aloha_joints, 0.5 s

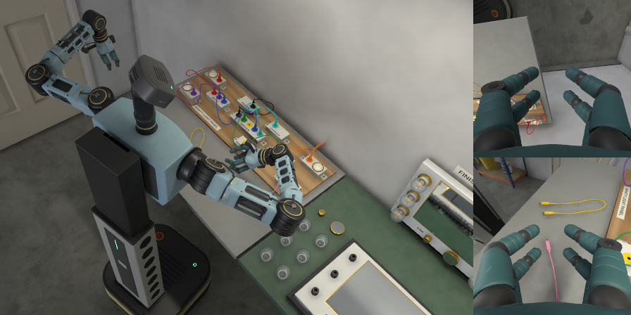R joints 50 79 -68 119 134 -64 3, 329 -150 141, -24 80 -54, 96 29 0, 31, tips 19 -23 131, 19 23 131, -19 24 131, -19 -24 131. L joints 108 108 -91 107 92 -100 -109, 336 528 229, 13 -5 -99, 33 95 0, 33, tips 19 25 131, 19 -25 131, -19 -25 131, -19 24 131. Torso joints 687. Base. Camera -549 -735 1500, 52 33 -79, 62 -78 7
[1.885, 1.884, -1.581, 1.871, 1.612, -1.742, -1.906, 0.30, 0.019, 0.025, 0.131, 0.019, -0.025, 0.131, -0.019, -0.025, 0.131, -0.019, 0.024, 0.131, 0.871, 1.373, -1.194, 2.078, 2.331, -1.109, 0.045, 0.27, 0.019, -0.023, 0.131, 0.019, 0.023, 0.131, -0.019, 0.024, 0.131, -0.019, -0.024, 0.131, 0.687, 0.000, 0.000, 0.000]

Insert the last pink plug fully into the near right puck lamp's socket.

[1.885, 1.886, -1.580, 1.872, 1.613, -1.742, -1.906, 0.30, 0.019, 0.025, 0.131, 0.019, -0.025, 0.131, -0.019, -0.025, 0.131, -0.019, 0.024, 0.131, 0.804, 1.105, -1.314, 1.715, 2.445, -1.343, -0.328, 0.27, 0.019, -0.023, 0.131, 0.019, 0.023, 0.131, -0.019, 0.024, 0.131, -0.019, -0.024, 0.131, 0.687, 0.000, 0.000, 0.000]
